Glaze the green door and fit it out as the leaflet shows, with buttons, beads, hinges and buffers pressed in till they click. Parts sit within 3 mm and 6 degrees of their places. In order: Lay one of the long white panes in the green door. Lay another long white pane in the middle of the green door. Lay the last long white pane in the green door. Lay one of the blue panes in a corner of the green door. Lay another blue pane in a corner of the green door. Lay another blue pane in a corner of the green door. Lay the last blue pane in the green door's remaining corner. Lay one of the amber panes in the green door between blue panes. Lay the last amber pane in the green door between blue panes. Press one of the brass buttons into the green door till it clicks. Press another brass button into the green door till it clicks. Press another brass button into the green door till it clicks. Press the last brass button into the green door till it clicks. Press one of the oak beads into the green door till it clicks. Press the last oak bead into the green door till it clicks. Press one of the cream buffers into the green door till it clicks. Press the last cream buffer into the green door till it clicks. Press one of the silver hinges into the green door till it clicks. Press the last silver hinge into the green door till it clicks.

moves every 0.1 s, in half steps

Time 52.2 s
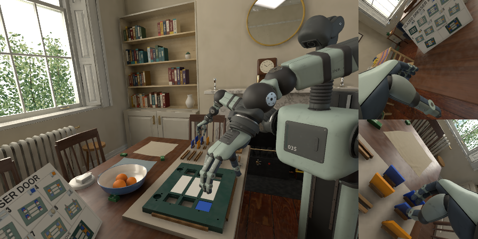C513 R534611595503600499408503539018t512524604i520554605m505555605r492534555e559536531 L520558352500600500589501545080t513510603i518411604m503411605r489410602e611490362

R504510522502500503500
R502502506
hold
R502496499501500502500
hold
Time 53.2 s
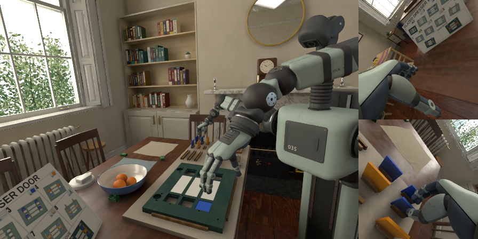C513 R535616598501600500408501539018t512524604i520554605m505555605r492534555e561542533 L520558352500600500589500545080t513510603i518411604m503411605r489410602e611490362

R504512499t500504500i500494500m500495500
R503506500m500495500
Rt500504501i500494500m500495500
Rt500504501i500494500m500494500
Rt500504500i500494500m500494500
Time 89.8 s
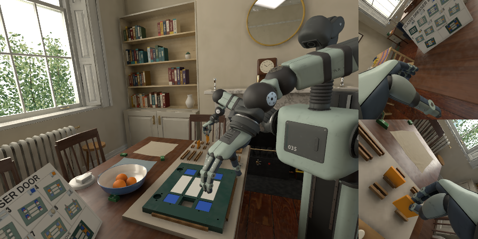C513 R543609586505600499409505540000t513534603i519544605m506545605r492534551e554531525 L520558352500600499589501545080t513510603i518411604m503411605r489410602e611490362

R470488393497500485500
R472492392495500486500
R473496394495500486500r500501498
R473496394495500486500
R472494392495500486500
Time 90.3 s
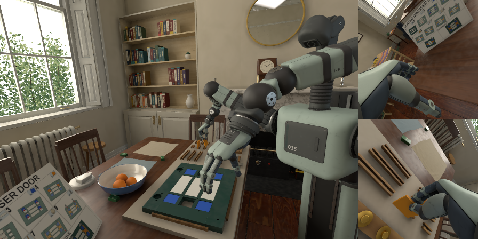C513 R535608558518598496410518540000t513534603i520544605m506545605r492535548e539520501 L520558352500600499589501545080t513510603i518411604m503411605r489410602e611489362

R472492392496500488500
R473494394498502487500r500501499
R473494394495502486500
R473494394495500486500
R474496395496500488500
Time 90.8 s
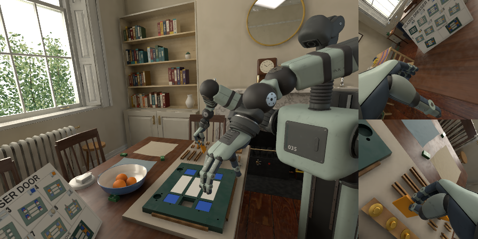C513 R527606529530595492414531540000t513534603i520544605m506545605r492536547e533517472 L520558352500600500589500545080t513510603i518411604m503411605r489410602e611489362

R473498394496500488500
R471498395495500486500e510514394
R471496395495500486500
R473498394496502488500
R473498394496502488500
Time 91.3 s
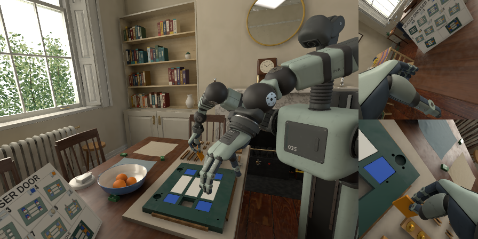C513 R520606504540591489418541539000t513534603i520544605m506545605r492536547e536519444 L520558352500600500589500545080t513510603i518411604m503411605r489410602e611489362

R473500394495500486500
R473500394495500486500
R473502394496500488500e529514445
R472502392496502488500
R473502394498502487500
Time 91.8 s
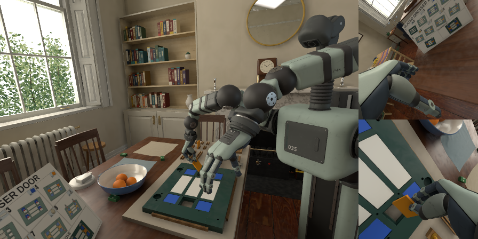C513 R511607473552584486424553538000t513534603i520544605m506545605r492536547e545522428 L520558352500600500589501545080t513510603i518411604m503411605r489410602e612489362

R473502394496500488500
R474504395495500486500
R474504395495502486500
R472502397496502488500
R471504395496502488500
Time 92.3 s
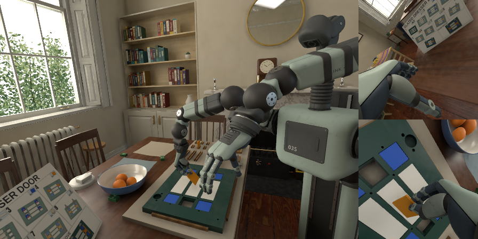C513 R503607445562577483432563537000t513534603i520544605m506545605r492536547e546523425 L520558352500600500589501545080t513510603i518411604m503411605r489410602e612489362

R472506397496502488500
R475512404495502486500
R482516427495500489500
R488520452497500492500
R495512476
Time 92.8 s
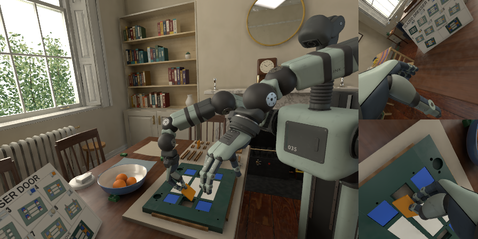C513 R497610425569570481439571535000t513534603i520544605m506545605r492536547e539528432 L520558352500600500589500545080t513510603i518411604m503411605r489410602e612489362

R501504492499502498500
hold
hold
hold
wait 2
R502500503
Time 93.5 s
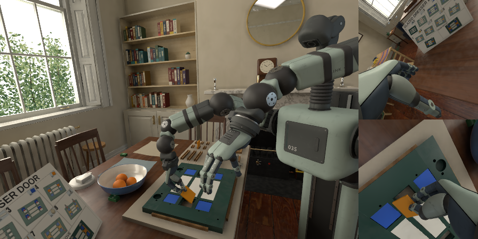C513 R496612422570569480440572536000t513534603i520544605m506545605r492536547e538528433 L520558352500600500589500545080t513510603i518411604m503411605r489410602e612489362

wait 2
R503498500
hold
R503504500500500503500
R503512500499498506500
R502516499499498506500e504516485
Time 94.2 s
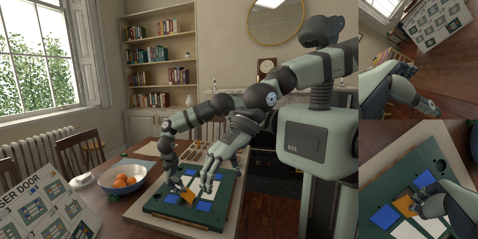C513 R496613423569570480439571535000t513534603i520544605m506545605r492536547e538529432 L520558352500600500589500545080t513510603i518411604m503411605r489410602e612489362

R500514497e499518491
R500510497
R499506496
hold
R502498499501500502500e498486511
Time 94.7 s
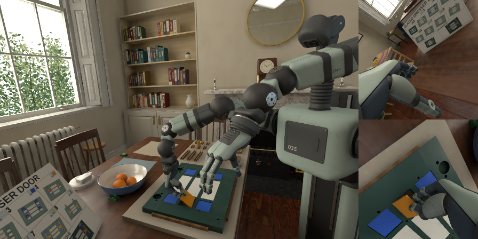C513 R496616422568571480438570535000t513534603i520544605m506545605r492536547e538531430 L520558352500600500589500545080t513510603i518411604m503411605r489410602e612489362

R502498499e500472520
Re498472524
Re495478523
Re495480523
Re496482525
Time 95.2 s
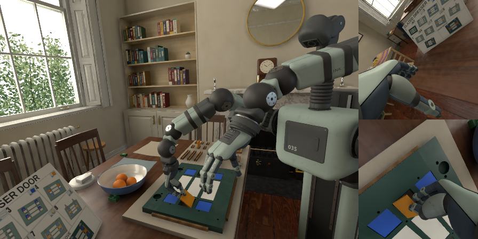C513 R496616422568571481437570535000t513534603i520544605m506544605r492536547e538524436 L520558352500600500589501545080t513510603i518411604m503411605r489410602e612489362

Re494486526
Re493488525
Rt507538474e491490526
R504502505492500503500t503520491i497489495m499490494
R504506509481500508500t499500500i500501500m500499500
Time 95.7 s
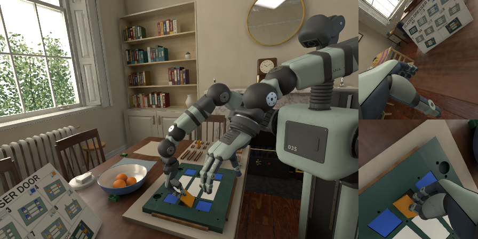C513 R496616422568571479437570533000t513533604i519545605m506544605r492536547e537520443 L520558352500600500589500545080t513510603i518411604m503411605r489410602e612489362

R506506508481500508500t500499500m500501500
R506502505
Rt500500499i500500499m499501499
R503498500i500501500m499501500
R501492502t500496500i500505500m500505500r500500501
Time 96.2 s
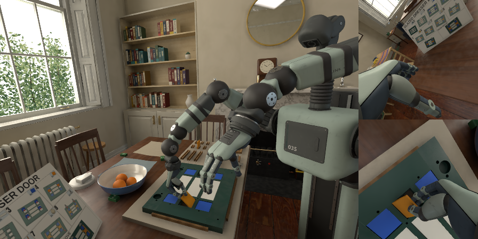C513 R497617423565571474434570528003t513531604i520546605m506547605r492536547e537518445 L520558352500600500589500545080t513510603i518411604m503411605r489410602e612489362

R500482503500502503500t500495500i500507500m500506500r500499504
R495488504503500510500t500496501i500505500r500499505
R494504505507500517500i500502500m499502500r500499505
R489516505511500522500r500499505
R483520507513500525500
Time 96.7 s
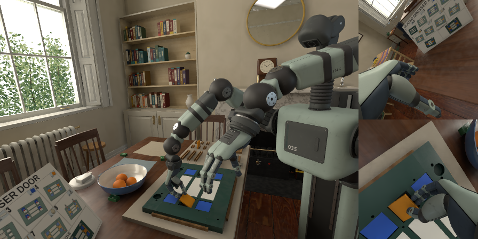C513 R495617424559577476429564530014t513526604i520553605m505553605r492534552e540516442 L520558352500600500589501545080t513510603i518411604m503411605r489410602e612489362

R490516503510500525500
R508508497508500519500r500500501
R518500494505500511500
R516498496
R504496499501500504500
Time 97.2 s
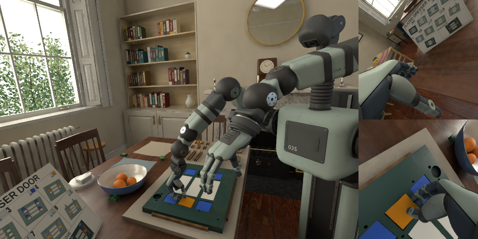C513 R494620424546587482420549534014t513526604i520552605m505553605r492534555e545515435 L520558352500600500589501545080t513510603i518411604m503411605r489410602e612489362

R494492505502500506500
R491492504
hold
hold
R502496503t500499500i500501500m500501500
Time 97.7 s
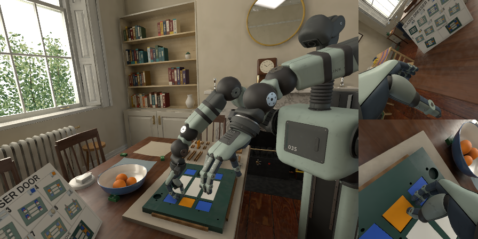C513 R493619424543589483419546535014t513526604i520552605m505553605r492534555e545514435 L520558352500600500589500545080t513510603i518411604m503411605r489410602e612489362

R505482514501500502500t500498500i500502500m500502500
R507468530502500506500
R514468561503500508500
R521478591503500508500
R523486604503500508500
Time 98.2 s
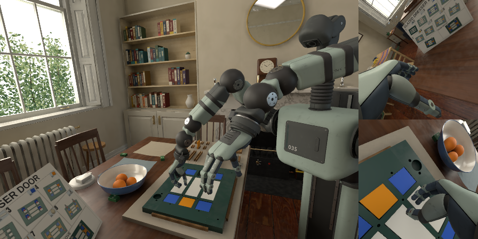C513 R495614436539591485417542536018t513524605i520554605m505554605r492534555e549508438 L520558352500600500589500545080t513510603i518411604m503411605r489410602e612489362

R523488607503500508500
R523488607503500508500
R524490606504500509500
R524490606506500508500
R524488606506500508500
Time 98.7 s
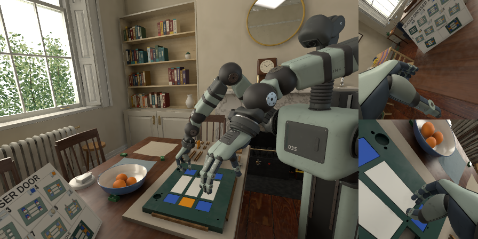C513 R502611467532594488413534537018t513524605i520554605m505554605r492534555e550501448 L520558352500600500589500545080t513510603i518411604m503411605r489410602e612489362

R524490606503500508500
R524490606503500508500
R524492606504500509500
R523492607504500509500
R524492606503500508500
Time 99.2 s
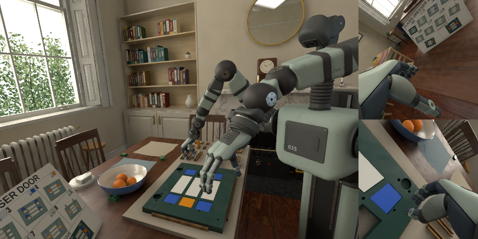C513 R507609493525596490411527538018t513524605i520554605m505554605r492534555e549498465 L520558352500600500589500545080t513510603i518411604m503411605r489410602e611489362

R525494607503500508500
R525494607504500509500
R524494606506500508500
R526494605506500508500
R526498605504500509500e502518565
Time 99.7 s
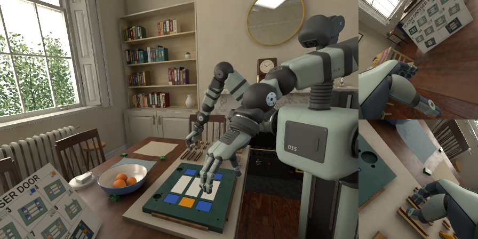C513 R514608521518598494410519538018t513524605i520554605m505554605r492534555e551498486 L520558352500600500589500545080t513510603i518411604m503411605r489410602e611489362

R526498605504500509500e495526558
R524498606503502508500e490532554
R524498606503500508500e492534557
R527500606504500509500e492540560
R526498605504500509500e497542561
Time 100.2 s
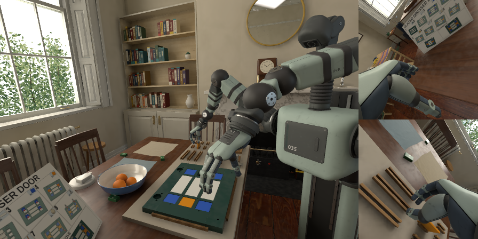C513 R520609549510599497408511539018t513524605i520554605m505554605r492534555e550506501 L520558352500600500589500545080t513510603i518411604m503411605r489410602e611489362

R526500605504500509500e500548564
R525504600504500509500e505554565
R523508594504500509500e508556563
R518514573503500508500e506554553
R513516549502500506500e505542538
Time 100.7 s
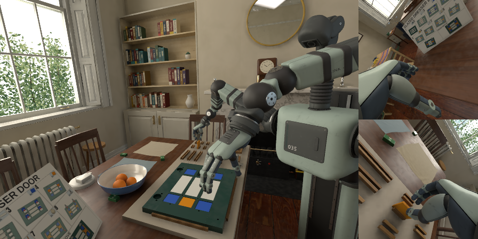C513 R526611575503600500408503539018t513524605i520554605m505554605r492534555e552519517 L520558352500600499589501545080t513510603i518411604m503411605r489410602e611489362

R508510524
hold
R502498499
hold
hold
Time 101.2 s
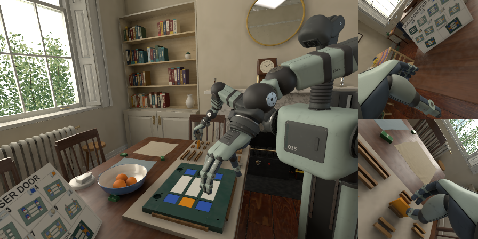C513 R526612577502600500408502539018t513524605i520554605m505554605r492534555e552522520 L520558352500600500589500545080t513510603i518411604m503411605r489410602e611489362

R503510500501502502500
R503518498
R503522498
R502520499500502500500t500502500i500499500m500499500
R503514500t500505500i500496500m500496500
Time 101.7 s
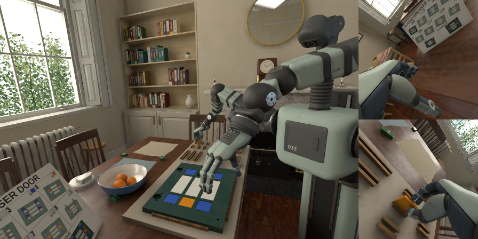C513 R526618577501600500409501540017t513525605i520554605m505554605r492534555e552525521 L520558352500600500589500545080t513510603i518411604m503411605r489410602e611489362

R502506499t500505500
Rt500505500i500496500m500496500
Rt500505500i500496500m500495500
R504498499t500504500i500496500
Rt500505500i500495500m500495500
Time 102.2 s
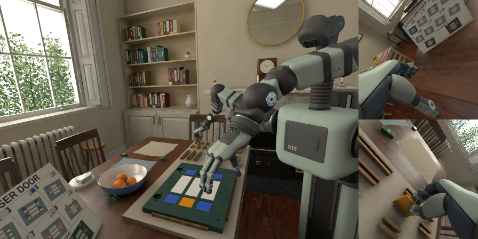C513 R526618577501600501409501540004t513531605i520548605m505548605r492534555e552525521 L520558352500600500589500545080t513510603i518411604m503411605r489410602e611489362

Ri500495500m500495500
R502498499t500502500i500498500m500499500
Rt502519492i498492497m500493496r500500499
Rt505535479i496485492m499485490r500500497
Rt507543467i495479487m498480485
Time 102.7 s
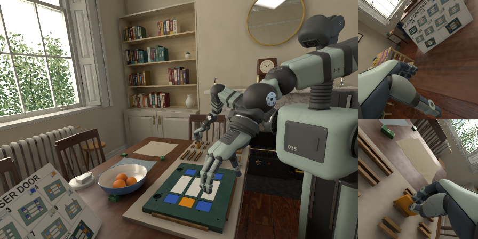C513 R526618577501600500409501540000t513534604i521546605m505546605r492534553e552525521 L520558352500600500589500545080t513510603i518411604m503411605r489410602e611489362

Rt507541469
Ri493478487m498478485r500500498
R503496498t507540470i494477487r500500498
Rr500500498
hold
Rr500500498
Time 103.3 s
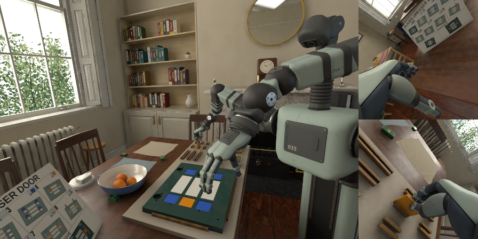C513 R526618577501600501409501540000t513535604i520546605m505546605r492534550e552525521 L520558352500600500589500545080t513510603i518411604m503411605r489410602e611489362

hold
R503484498
R504462495499500498500r500501498
R499450471497500492500
R495454432496500484500
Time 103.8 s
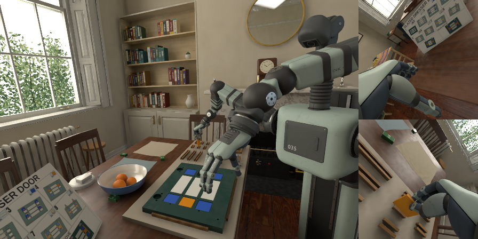C513 R526612575503600499409503540000t513535604i520546605m505546605r492535548e551521518 L520558352500600499589501545080t513510603i518411604m503411605r489410602e611489362

R493468401494500477500
R493482387494502475500r499501500
R493490384493502473500
R493492384491500474500
R494492386492500476500
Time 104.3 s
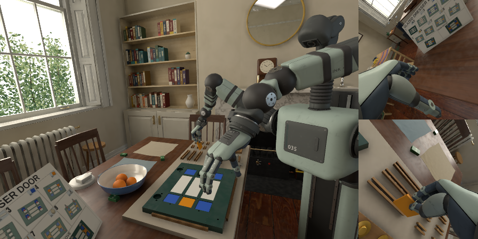C513 R524607546525597493412526540000t513535604i520546605m505546605r491536547e541511492 L520558352500600500589500545080t513510603i518411604m503411605r489410602e611489362

R495494387492500476500
R494496386492502476500
R493498387492502476500
R493500387492502476500
R494502386494500475500
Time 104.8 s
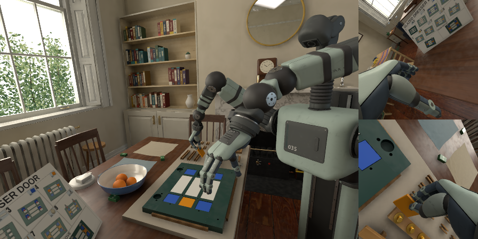C513 R522606513548587486422549539000t513535604i520546605m505546605r491536547e538509465 L520558352500600500589500545080t513510603i518411604m503411605r489410602e611489362

R494504386494500475500e506512417
R493506384492502476500e509514427
R493508387492502476500
R493510391492502476500
R495516405494500477500
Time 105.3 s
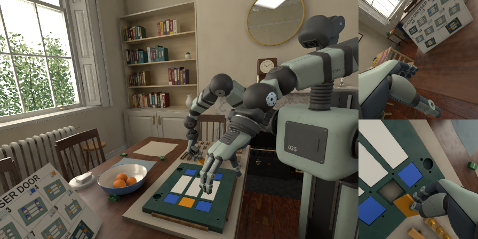C513 R520608484566573481436567536000t513535604i520546605m505546605r491536547e541511447 L520558352500600500589500545080t513510603i518411604m503411605r489410602e612490362

R496520429496500484500
R498518457496500491500
hold
hold
R503498500
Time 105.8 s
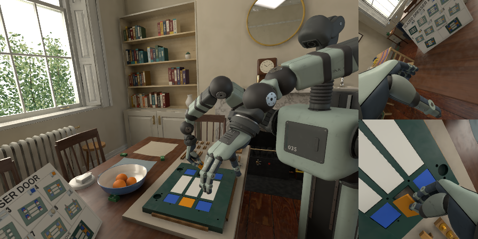C513 R519611476570568480440572535000t513535604i520546605m505546605r491536547e540513445 L520558352500600500589501545080t513510603i518411604m503411605r489410602e612489362

hold
R503504500500500503500
R504516502499500506500
R504520499500500507500
R503516498
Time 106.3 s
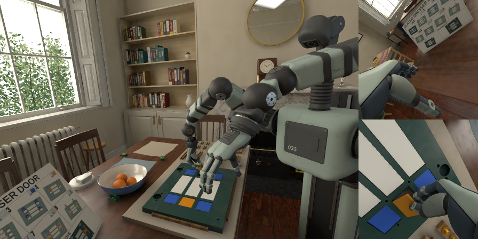C513 R519615476568571480437570534000t513535604i520546605m505546605r491536547e540515445 L520558352500600500589500545080t513510603i518411604m503411605r489410602e612490362

R501510494
R501506494t507540471i494476486
R502504496494500502500t503523489i497487495m499488494
R505506504483500507500t500501500i500500501m500499500
R506506508481500508500t500499500i500501500m500501500
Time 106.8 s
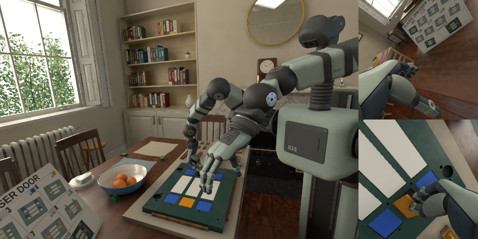C513 R519617476565571474435570529001t513533605i520547606m505547605r491536547e538515447 L520558352500600500589500545080t513510603i518411604m503411605r489410602e612489362

R507504507
Rt500500499i500501499m500501499
R503498498500500500500i500501499
R502492499t500496499i500505499m500505499
R497484502500500503500t500493500i500506500m500506500r500499504
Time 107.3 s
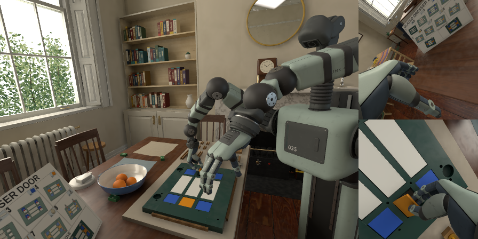C513 R520617476565571473435570528005t513532604i520549605m505549605r491536547e537515450 L520558352500600500589500545080t513510603i518411604m503411605r489410602e612490362

R494486505503500508500i500504500r501498505
R492500503509500516500t500497501m500502501r501498506
R488514504511500522500m500499500r500499504
R482522506511500526500m500498500r500500503e499518471
R489518505510500525500e501516470
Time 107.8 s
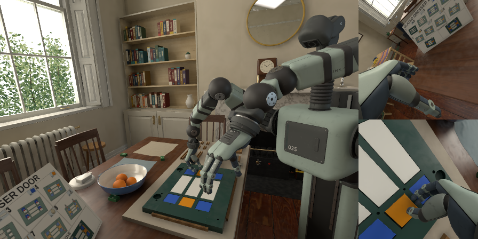C513 R516619478554582478425558532014t513526605i520553605m505553605r491534554e539515446 L520558352500600500589500545080t513510603i518411604m503411605r489410602e612489362

R507508500508502519500i500499500
R518500494507502513500r500500501
R515498494
R506496498
R494492502501500504500
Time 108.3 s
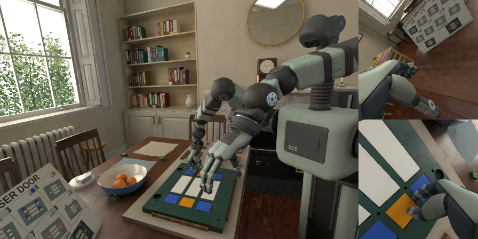C513 R517620478545587482420548535013t513527605i520553605m505552605r492534556e541515441 L520558352500600500589501545080t513510603i518411604m503411605r489410602e612489362

R489492505
hold
R500498500501500502500
hold
hold
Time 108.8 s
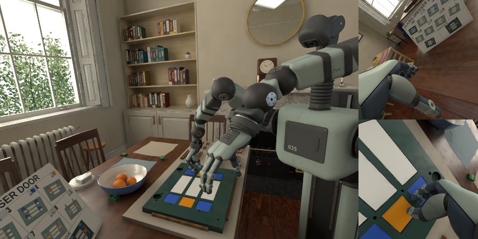C513 R516619478543589483419546536013t513527605i520553605m505552605r492534556e541515440 L520558352500600500589500545080t513510603i518411604m503411605r489410602e611489362

R504496499 L502496499
R503486500e499492498 L503488500e497492500
R503474500e499480498 L504476499e497480500
R503464500e498468501 L504464499e496466498
R503456500e500458500 L504456499e494460499
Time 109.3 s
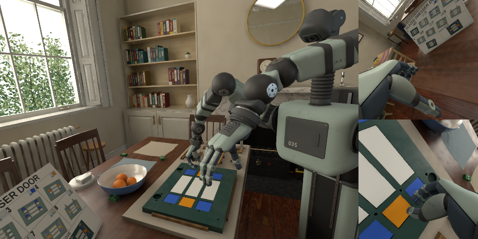C513 R516613478543589483419546536013t513527605i520553605m505552605r492534556e542510440 L520552352500600500589501545080t513510603i518411604m503411605r489410602e612485362

R502446499e503452500 L503446500e498456501
R502446499e504452499 L502446499e497458502
R503452500e502458499 L502454499e496460501
R503456500e499460498 L503458500e496460498
R502458499e497460500 L503458500e496460498
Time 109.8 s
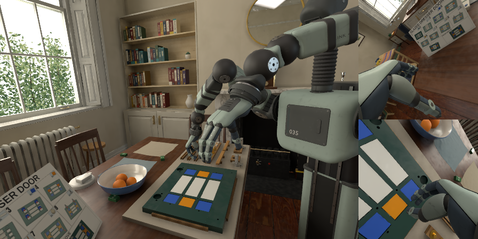C513 R516600478543589483419546536013t513527605i520553605m505552605r492534556e542498440 L520540352500600500589501545080t513510603i518411604m503411605r489410602e612473363

R502456499e498458501 L504456499e496460498
R503454500e500458500 L504456499e497460500
R503458500e497462500 L503458500e494460499
R502456499e499460498 L503456500e494458499
R502456499e497458500 L502456499e494458499
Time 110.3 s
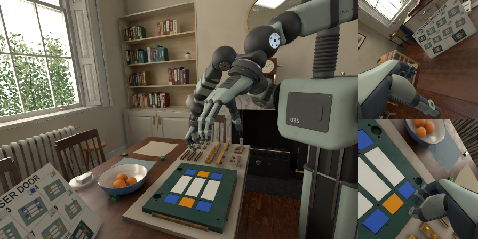C513 R516589478543589483419546536013t513527605i520553605m505552605r492534556e542487440 L520528352500600500589501545080t513510603i518411604m503411605r489410602e612462363

R503454500e500458500 L503454498e496458501
R503456500e500460500 L504456499e497460500
R503458500e500462500 L504458499e496462498
R502458499e497462500 L503460500e494462499
R503460498e497462500 L503460500e494460499
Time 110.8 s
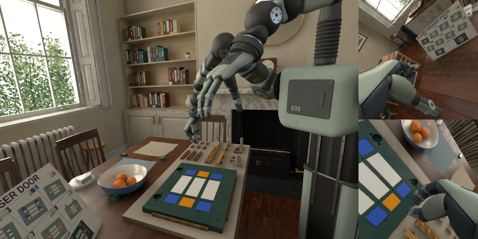C513 R516578478543589483419546536013t513527605i520553605m505552605r492534556e542475440 L520517352500600500589501545080t513510603i518411604m503411605r489410602e612451363

R503466498e494466499 L503466500e493460497
R503476500e493476500 L504476499e492470496
R503486500 L503488498e493486497
R503496500
L503498500
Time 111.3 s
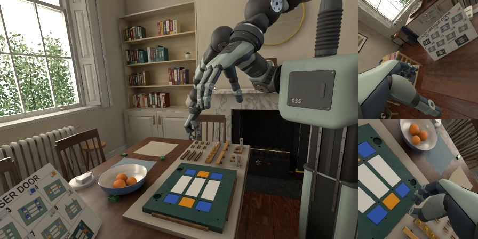C513 R516574478543589483419546536013t513527605i520553605m505552605r492534556e541470440 L520513352500600500589500545080t513510603i518411604m503411605r489410602e611444362

hold
hold
R497508517502500503500t500498500i500501500m500501500
R490522534503500508500t500496500i500504500m500504500
R484540556504498512500
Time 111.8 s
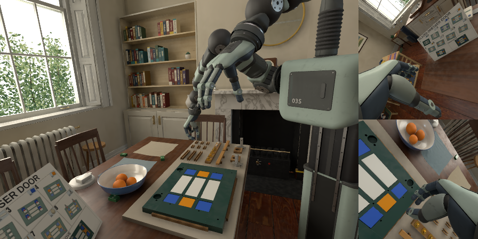C513 R514577483540590484417543536018t513524605i520555605m505554605r492534556e539472443 L520513352500600500589501545080t513510603i518411604m503411605r489410602e612444362

R481550570506498515500
R490554581507500520500
R502554582509500523500
R524552581510500525500
R545546576509500526500e467556571
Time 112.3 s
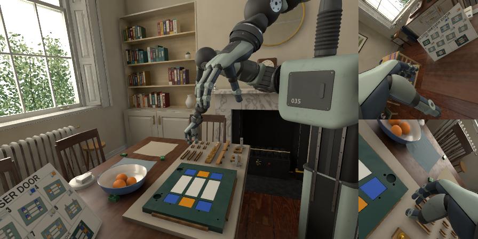C513 R514592504523597491411524538021t513523605i520556605m505556605r492534556e528484459 L520513352500600500589500545080t513510603i518411604m503411605r489410602e612444362

R568536567509500526500
R582530559509500526500
R587530549509500523500
R583536544508500521500
R558554532506500515500
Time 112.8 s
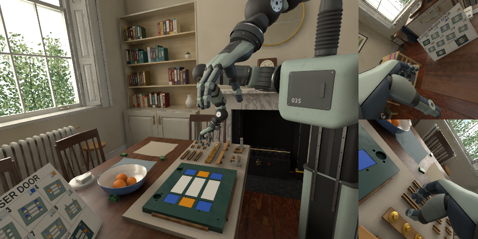C513 R532601517504600498408504539021t513523605i520556605m505556605r492534556e526499490 L520513352500600500589500545080t513510603i518411604m503411605r489410602e612444362

R533570518
R512564503502500503500
R504548499
R503524498
hold
